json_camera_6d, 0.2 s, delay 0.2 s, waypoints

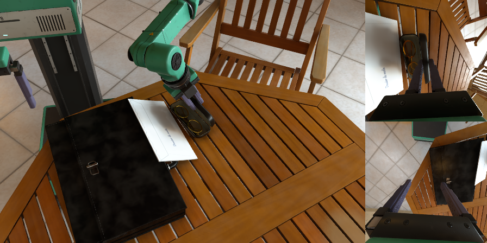R -367 -36 768, 0 63 78, 99 -12 10, 80. L 37 -52 1015, 34 39 86, 75 -67 1, 16. Camera 1556, 0 -63 -78
{"right": {"position": [-0.367, -0.036, 0.768], "rotation": [-0.158, -0.771, 0.617, 0.987, -0.122, 0.102], "gripper": 0.080}, "left": {"position": [0.037, -0.052, 1.015], "rotation": [-0.572, -0.636, 0.517, 0.746, -0.666, 0.006], "gripper": 0.016}}

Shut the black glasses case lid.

{"right": {"position": [-0.366, -0.036, 0.769], "rotation": [-0.158, -0.770, 0.617, 0.987, -0.122, 0.101], "gripper": 0.080}, "left": {"position": [0.037, -0.052, 1.016], "rotation": [-0.572, -0.638, 0.515, 0.738, -0.674, -0.016], "gripper": 0.022}}
